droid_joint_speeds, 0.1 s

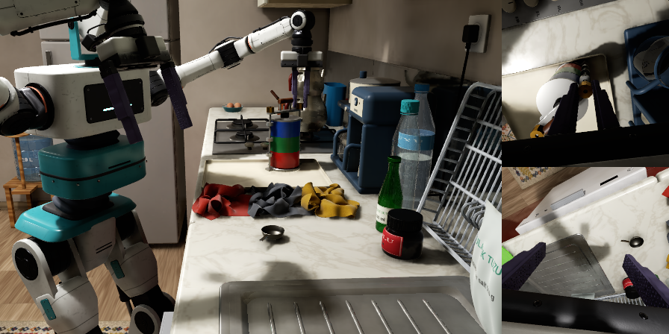R joints 139 45 -109 96 -72 88 -133, 508 -241 270, 38 0 -93, 0 100 0, 128. L joints 132 64 -112 71 102 -111 -55, 449 502 211, 0 0 -100, 87 49 0, 22. Torso joints 336. Base. Camera 1061 -867 446, -48 83 -29, 86 50 0

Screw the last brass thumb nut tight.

[0.00, 0.00, 0.00, 0.00, 0.00, 0.00, 0.00, 0.00, 0.01, 0.03, 0.02, 0.04, -0.01, -0.02, -0.13, 1.00, 0.000, 0.000, 0.000, 0.00]
